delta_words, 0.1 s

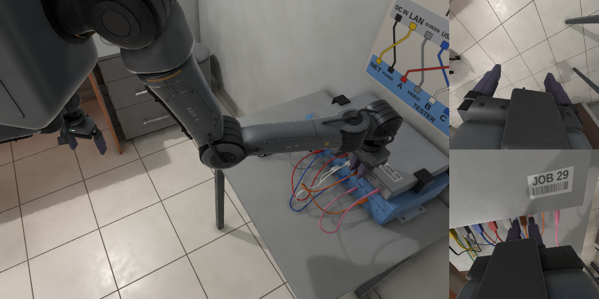R 375 694 505, 11 99 5, 43 0 -90, 20. L -444 784 660, 0 100 0, 98 0 -19, 94. Base. Camera 1604, 1 77 64, 100 -1 0

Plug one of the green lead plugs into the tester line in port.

R left 10 up 16 away 5 tipaway 0 L right 0 B500500500
